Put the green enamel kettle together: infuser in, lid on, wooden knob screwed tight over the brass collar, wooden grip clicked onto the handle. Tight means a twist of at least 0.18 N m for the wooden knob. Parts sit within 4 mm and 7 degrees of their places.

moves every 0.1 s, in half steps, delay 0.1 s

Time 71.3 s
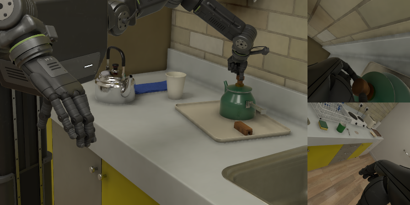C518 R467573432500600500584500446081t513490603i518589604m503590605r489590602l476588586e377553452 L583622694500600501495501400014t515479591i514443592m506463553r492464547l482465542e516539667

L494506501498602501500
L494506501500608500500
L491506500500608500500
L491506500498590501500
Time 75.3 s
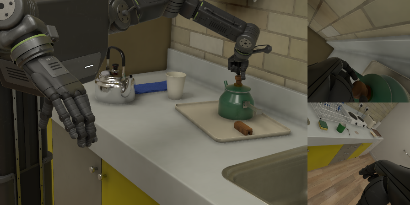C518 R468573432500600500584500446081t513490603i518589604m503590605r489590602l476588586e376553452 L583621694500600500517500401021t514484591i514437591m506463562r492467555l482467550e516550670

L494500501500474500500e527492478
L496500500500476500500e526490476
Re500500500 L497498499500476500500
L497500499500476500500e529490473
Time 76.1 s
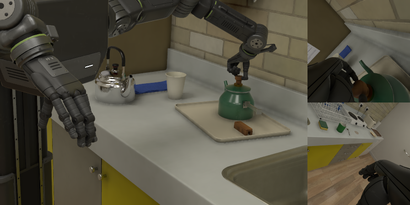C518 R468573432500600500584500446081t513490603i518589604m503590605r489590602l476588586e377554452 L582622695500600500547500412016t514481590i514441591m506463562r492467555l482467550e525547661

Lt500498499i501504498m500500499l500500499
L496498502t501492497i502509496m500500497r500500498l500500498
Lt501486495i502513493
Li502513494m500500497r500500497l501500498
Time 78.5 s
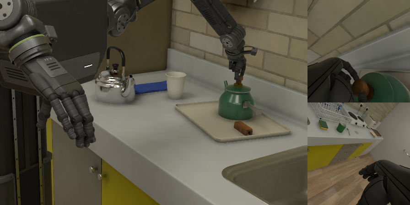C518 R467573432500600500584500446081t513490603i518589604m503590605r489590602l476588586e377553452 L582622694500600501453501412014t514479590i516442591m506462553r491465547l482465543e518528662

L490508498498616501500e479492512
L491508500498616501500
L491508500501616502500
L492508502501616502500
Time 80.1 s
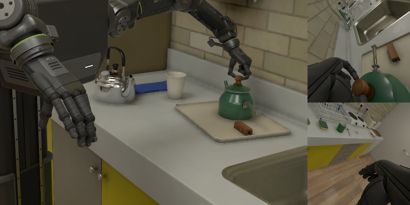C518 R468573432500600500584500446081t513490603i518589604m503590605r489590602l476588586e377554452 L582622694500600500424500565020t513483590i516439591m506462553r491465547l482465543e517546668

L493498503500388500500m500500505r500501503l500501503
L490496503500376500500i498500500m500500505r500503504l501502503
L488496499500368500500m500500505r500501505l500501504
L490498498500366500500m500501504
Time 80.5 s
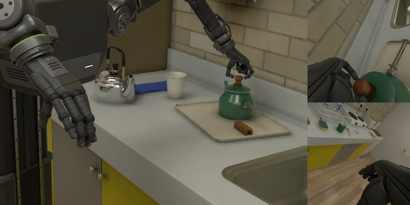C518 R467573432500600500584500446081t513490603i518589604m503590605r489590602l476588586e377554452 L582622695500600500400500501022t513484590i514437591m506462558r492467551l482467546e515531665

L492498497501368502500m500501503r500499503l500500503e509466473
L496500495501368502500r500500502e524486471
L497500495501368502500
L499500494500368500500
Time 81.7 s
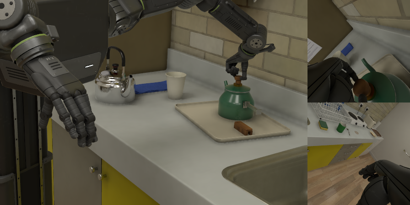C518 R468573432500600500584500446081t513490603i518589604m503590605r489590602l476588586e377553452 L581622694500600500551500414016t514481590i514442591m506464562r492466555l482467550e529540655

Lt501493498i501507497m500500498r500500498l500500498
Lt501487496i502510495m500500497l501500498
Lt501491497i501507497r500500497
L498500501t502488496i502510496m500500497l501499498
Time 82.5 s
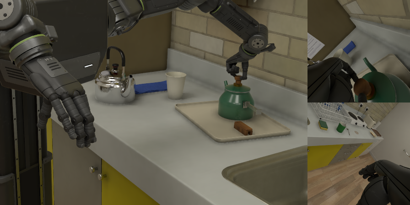C518 R467573432500600500584500446081t513490603i518589604m503590605r489590602l476588586e376552452 L581622694500600500552500415013t514479590i514443591m506463556r492466551l482467546e530542654

L500510500498554501500r500500498l500500498
L500510500498576501500r500499498l500499498e471450514
L500510500498594501500m500499499e470440508
L498510501500606500500e469438504
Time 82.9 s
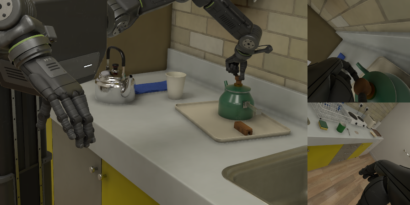C518 R467573432500600500584500446081t513490603i518589604m503590605r489590602l476588586e377553452 L581622694500600501512501401013t514479590i516443591m506463554r492466548l482466543e525533657

Re500502500 L498510501498614501500e468446507
L498510501498616501500m500499499r500499499l500499500e469458509
L498510501499616503500e471472514
L498508501499616503500e466488526
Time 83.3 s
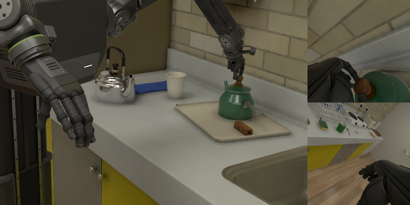C518 R467573432500600500584500446081t513490603i518589604m503590605r489590602l476588586e377554452 L581622695501600501453501412014t514479590i516443591m506462553r492465548l482465543e521525657

L498508501499616503500
L498510501498618501500
L497510499498618501500
L497510499500618500500e489548532
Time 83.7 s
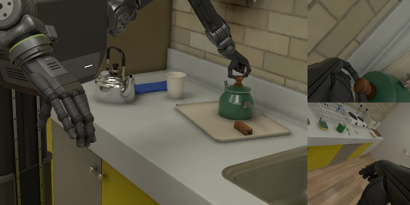C518 R467573432500600500584500446081t513490603i518589604m503590605r489590602l476588586e377554452 L582622695501600500407501464014t514479590i516443591m506462553r492465547l482465543e515525662

Re498498501 L497508499501616502500e499562530
L499508498501614502500
L498508496501608502500
L500508496498598501500t502489496i501512495
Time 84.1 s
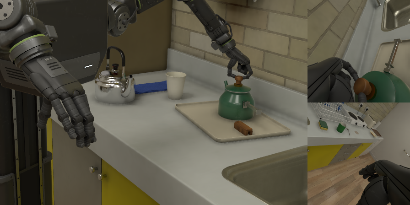C518 R467573432500600500584500446081t513490603i518589604m503590605r489590602l476588586e377554452 L583622695501600500409500542014t514479590i516443591m506462553r492465547l482465543e515538668

L497508495498578501500t501496499i500504499
L496506497500556500500t500501500i500499500
L494502501500532500500t499502500
L494498501500512500500t499502500i500498500
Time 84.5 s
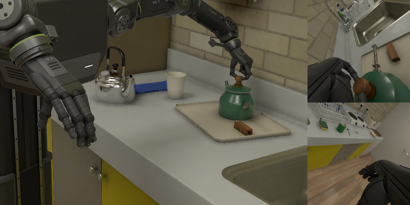C518 R467573432500600500584500446081t513490603i518589604m503590605r489590602l476588586e377554452 L583622694500600500431500572015t514479590i516442591m506462552r492465547l482465543e516550669

L494496501500490500500t499503500i500498500
L494496501500466500500t500504500i500496500
L495496503500436500500t500503500m500501501r500500501l500501501
L491496504500410500500i499498500m500501505r500502503l500500502
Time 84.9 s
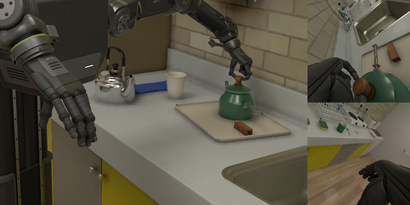C518 R468573432500600500584500446081t513490603i518589604m503590605r489590602l476588586e377554452 L583622694500600500424500565021t513483590i516439591m506462553r492465547l482465543e516548669

L489496505500388500500i498499500m500502506r500501505l500501503
L488496503500376500500i498500500m500501506l501502505
L488498499501370502500m500500505r500500502
L490498498501368502500r500500502l500500502
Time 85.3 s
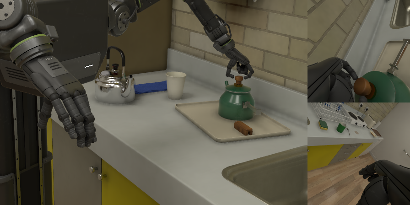C518 R467573432500600500584500446081t513490603i518589604m503590605r489590602l476588586e377554452 L582622695500600499400500491021t513484590i514437591m506464560r492466552l482467548e514528665

L494498496501366502500l500500502
L498498496502366499500r500500502e550476438
L499500494502368499500m500500501
L499502494500368500500r500500502
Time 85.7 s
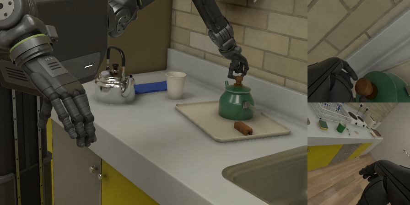C518 R468573432500600500584500446081t513490603i518589604m503590605r489590602l476588586e377554452 L581622695501600500440501420021t513484590i514437591m506463562r492466554l482467550e520523656

L499502494498368501500e540540481
L500500496498370501500
L500500496498382501500
L499500498498398501500t501497500i500503500
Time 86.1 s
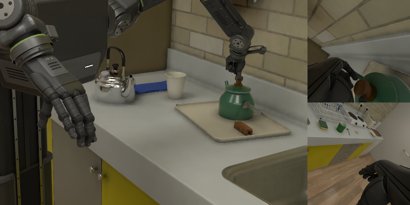C518 R467573432500600500584500446081t513490603i518589604m503590605r489590602l476588586e377553452 L581622694500600500515500401021t513484590i514437591m506463562r492466556l482467550e527531653

L498500501500422500500t501495500i500505500
L497500504500446500500
L496500502500470500500t500501500i501505500
Lt500500499i500501499
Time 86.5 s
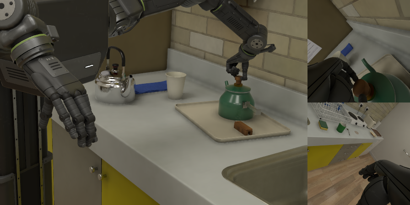C518 R468573432500600500584500446081t513490603i518589604m503590605r489590602l476588586e377553452 L581622694500600500551500414016t514482591i514443592m506463562r492466556l482467550e531540653

L496498502t501494498i501505497m500500498r500500498l500500498
Lt501489497i501508496m500500497
Lt501495499i501504499r500500497l501500498
Lt501493498i501506498m500500497l501500498
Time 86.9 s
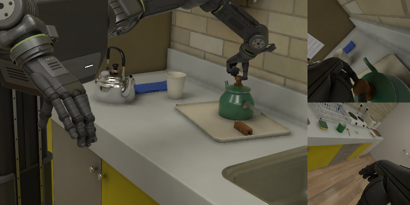C518 R468573432500600500584500446081t513490603i518589604m503590605r489590602l476588586e377553452 L581622694500600500553500415014t514480590i514444590m506463560r492466554l482467548e531541652

L496502502t501492497i502508497r500500498
L496506502500502500500t501490497i502509496m500500497r500500498l500500498
L498508501500514500500t501489496i502511495r500500498l500500498e502492495
L498510501500530500500t501487495i502512494m500500497r500500498
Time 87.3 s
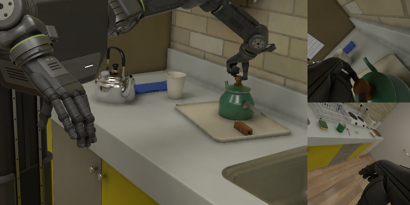C518 R467573432500600500584500446081t513490603i518589604m503590605r489590602l476588586e377553452 L581622694500600500552500414014t514480591i515443591m506463557r492466551l483467546e531541652

L498510501500554500500r499500498l500500498
L500508500500574500500t500488495m500500498r499500498
L501508502500594500500m500499498r500499498l500499499e470442508
Re502506499 L499508503498606501500e471442505
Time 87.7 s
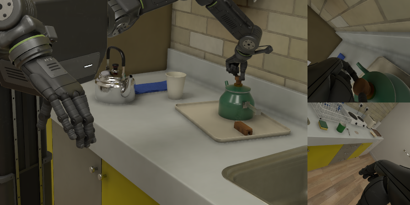C518 R467573432500600500584500446081t513490603i518589604m503590605r489590602l476588586e377553452 L581622694500600501512501401014t514479590i515443590m506463554r492466549l482466544e527532654

L498508501498614501500
L498508501499616503500
L498506501498616501500r499499499l500499499
L496506502498616501500
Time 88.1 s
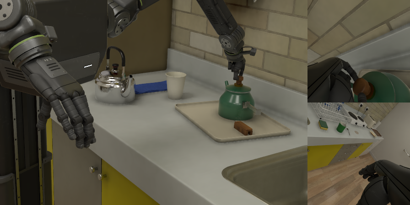C518 R467573432500600500584500446081t513490603i518589604m503590605r489590602l476588586e377553452 L582622694500600501452501412014t514479590i515443590m506462553r492465548l482466544e523525654

L496506502498616501500
L496508500499616503500
L496508500501616502500
L496506500500616500500e481546538
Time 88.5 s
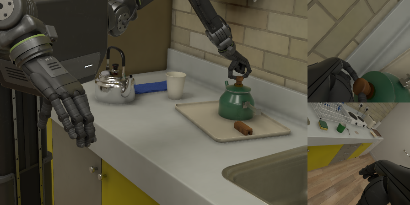C518 R467573432500600500584500446081t513490603i518589604m503590605r489590602l476588586e377553452 L582622694500600500406500465014t514479590i515443590m506462553r491465547l482465543e515525662

L498506501500616500500
L500506500500616500500
L499506498500608500500
L499506498498596501500t501491497i501510496
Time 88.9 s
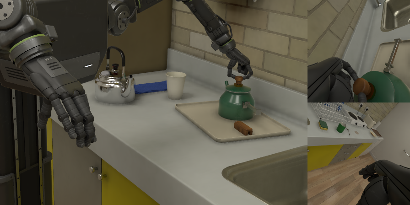C518 R467573432500600500584500446081t513490603i518589604m503590605r489590602l476588586e377553452 L583622694501600500406500534014t514479590i515443590m506462553r491465547l482465543e514534668

L498506496498578501500t500497499i500504499
L497504499501558502500t500501500i500499500
L496500500500532500500t500502500
L496496500500512500500t500502500i501498500
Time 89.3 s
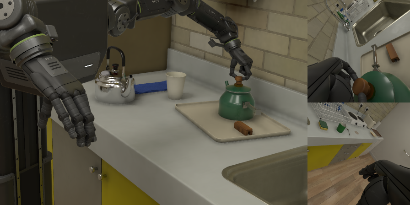C518 R467573432500600500584500446081t513490603i518589604m503590605r489590602l476588586e376553452 L583623694500600500432500573015t514480590i515441591m506462553r491465547l482465543e516552670

L496494500500488500500t499503500i500498500
L494494501500466500500i500497500
L493496503500436500500t500502500m500500501r500500501l500500501
L491496504500410500500i499499500m500501504l500502502
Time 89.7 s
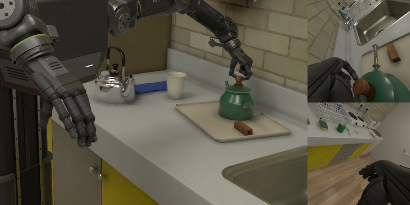C518 R468573432500600500584500446081t513490603i518589604m503590605r489590602l476588586e376553452 L583622694500600500424500565019t513483590i515439591m506462553r491465547l482465543e516548670

L491498504500388500500i499499501m500502506r500501505l501502503
L488498503500376500500m500501506r500501504l501502503
L489498501500370500500t500501500m500500505l501501504
L490496498500368500500r500500502
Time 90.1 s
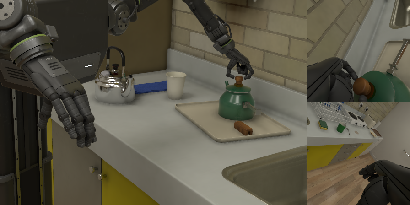C518 R467573432500600500584500446081t513490603i518589604m503590605r489590602l476588586e376553452 L582622694500600499400500502020t514483590i514437591m506464560r491466552l482467546e513531667

L494496496501366502500l500500502
L498496496503366501500i499500500r500500502e575470408
L501502493502368499500l500500501
L500504491500368500500l500500501
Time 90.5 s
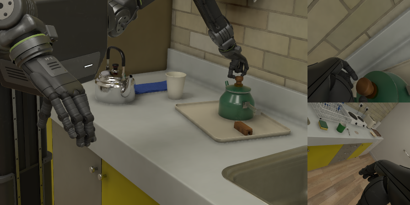C518 R467573432500600500584500446081t513490603i518589604m503590605r489590602l476588586e377553452 L581621695501600500432501427021t514484590i514437592m506463562r491466554l482467549e519522657

L498504492498368501500r500500501
L498502496498370501500m500500501e535560494
L499500498498382501500
L499500498498398501500t500497500i500503500r500501501
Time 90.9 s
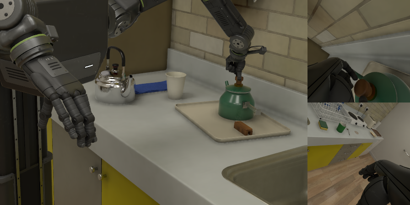C518 R467573432500600500584500446081t513490603i518589604m503590605r489590602l476588586e377553452 L581622694500600501506501400021t514484590i514437592m506463562r491466555l482468550e527528652

L500500500498422501500t501495500i501505500
L498500501500446500500i501505500
L496500502500470500500t500501500i501505500
Lt500501500i500501499
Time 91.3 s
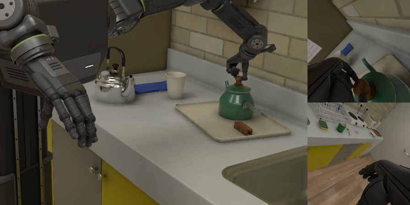C518 R468573432500600500584500446081t513490603i518589604m503590605r489590602l476588586e377554452 L581622694500600500550500413015t514481590i514442592m506463563r491467556l482468550e531539651

L496498502t500494498i500505497m500500498r500500498l501499499
Lt501492498i501506497m500500497l501500498
Lt501494499i501504499r500500497l501500498
Lt501493498i501506498m500500497l501500498
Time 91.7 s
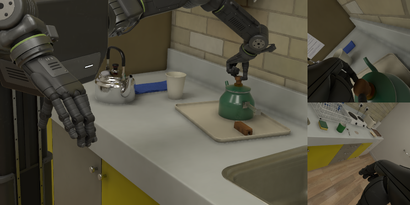C518 R468573432500600500584500446081t513490603i518589604m503590605r489590602l476588586e377554452 L581622694500600500553500415014t514480590i515444591m506463560r492467554l482467548e532540651

L498502501m500500497r500500498l501500498
L498506501500502500500t500492497i501508497r500500498l500500498
L498508501500514500500t501490496i502510496m500500497r500500498l500500498
L498510501500530500500t501489496i502511495r500500498l500500498e495478498
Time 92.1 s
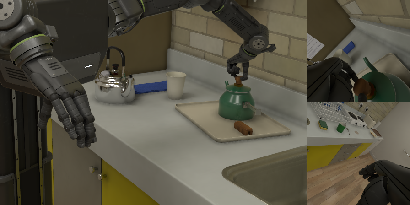C518 R467573432500600500584500446081t513490603i518589604m503590605r489590602l476588586e377554452 L581622693500600500552500414014t514480591i514444591m506463557r492467551l482467546e532540651

L498510501500554500500t501488495i502512494m500500497r500500498e486460503
L498508501500574500500r500499498l500499498e479446503
L498508501498594501500m500499498e472442507
Re498496501 L499508503498606501500e471442505
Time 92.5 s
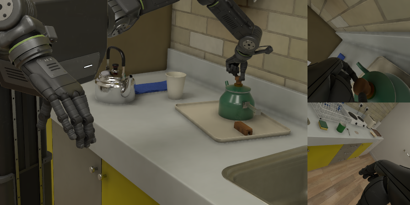C518 R467573432500600500584500446081t513490603i518589604m503590605r489590602l476588586e377554452 L581622694500600501520501402013t514479590i514443590m506463554r492466549l482467544e530534651

L499508503498612501500e473450504
L499506503500616500500r500499499l500499499
L499506503498616501500
L498506501499616503500
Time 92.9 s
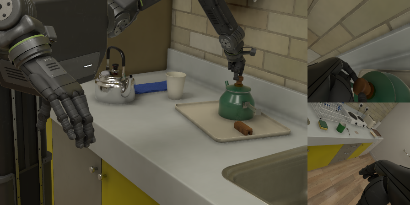C518 R467573432500600500584500446081t513490603i518589604m503590605r489590602l476588586e377553452 L582622694501600501452502412014t514479590i514443590m506462553r492465548l482466543e525524652

L498506501499616503500t501486495i503516494r500499499
L498508501498616501500
L498508501498616501500
L497508499500616500500
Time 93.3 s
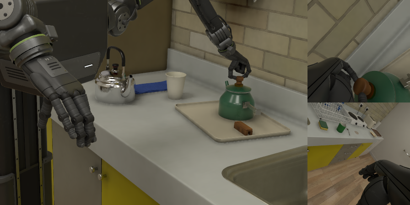C518 R467573432500600500584500446081t513490603i518589604m503590605r489590602l476588586e376553452 L582622694500600500406500465013t514479590i515443591m506462553r492464547l482465542e515525662

L499508498500616500500
L501508497500616500500
L501508497500608500500
L501508497500596500500t502489496i502512495
